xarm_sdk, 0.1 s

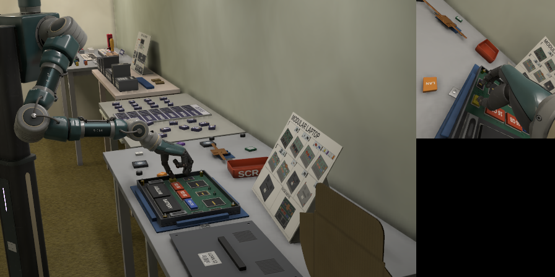R 205 -483 45, 14 -10 -98, 80 -57 17, 29, tips 15 25 124, 24 68 125, 6 69 125, -10 40 66, -21 39 59. Base. Camera -1223 -1693 704, 77 58 -28, 59 -80 -4
arm.set_servo_cartesian([204.6, -483.2, 45.2, 170.0, 0.0, 54.4])
arm.set_gripper_position(257)
arm.move_thumb(15.2, 24.6, 124.4)
arm.move_index(23.7, 68.5, 125.3)
arm.move_middle(6.5, 68.9, 125.4)
arm.move_ring(-9.6, 40.2, 66.3)
arm.move_little(-21.2, 39.2, 59.3)
base.move(0.0, 0.0, 0.0)

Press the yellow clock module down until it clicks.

arm.set_servo_cartesian([203.4, -482.3, 33.8, 170.1, 0.0, 54.4])
arm.set_gripper_position(259)
arm.move_thumb(14.7, 24.8, 124.4)
arm.move_index(23.7, 68.6, 125.3)
arm.move_middle(6.4, 68.6, 125.5)
arm.move_ring(-9.7, 40.4, 65.9)
arm.move_little(-21.0, 39.1, 59.3)
base.move(0.1, -0.2, 0.0)
